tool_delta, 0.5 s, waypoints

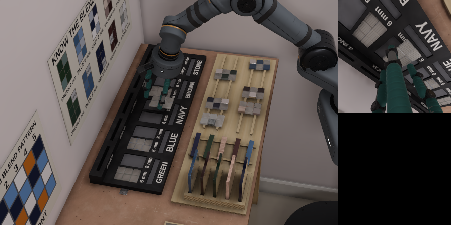R -116 1239 1341, -24 97 7, 94 25 -24, 57. Base. Camera 1309, -4 70 71, 100 6 0

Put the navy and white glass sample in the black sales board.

R457480525501500500497 B500500500
